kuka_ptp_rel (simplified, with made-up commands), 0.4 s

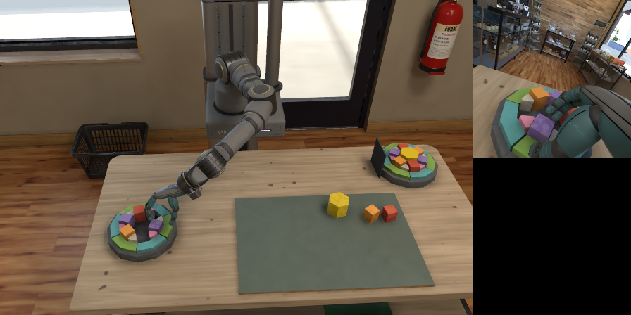R joints -27 86 -85 63 44 55 92, 632 -214 75, 38 -22 -90, -29 -95 11, 45, tips 13 10 105, 20 68 105, 5 67 106. Torso joints 560. Base. Camera 1419 -23 974, -75 2 -66, 3 100 -1

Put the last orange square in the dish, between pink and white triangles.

PTP_REL {A1 -19.06, A2 -9.26, A3 4.61, A4 18.61, A5 2.77, A6 -13.00, A7 -22.24}
GRIP(44.8)
